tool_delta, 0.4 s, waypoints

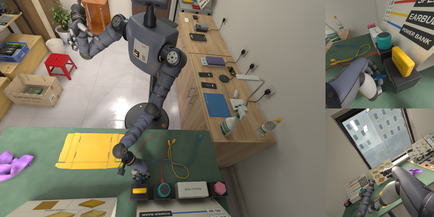R -314 433 675, 74 36 -57, -56 -13 -81, 96, tips 15 -12 123, 21 106 124, 4 106 125, -13 107 122, -28 104 102. L -6 883 144, 2 89 -45, -100 0 -5, 2, tips 18 -34 106, 18 -57 108, 7 -45 62, -10 -43 56, -22 -42 51. Base. Camera 917, 10 81 58, 99 -13 0

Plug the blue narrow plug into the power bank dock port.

R500500500 L507502504500500500498t501491495i502510494m500500500r500500499l500500500 B500500500
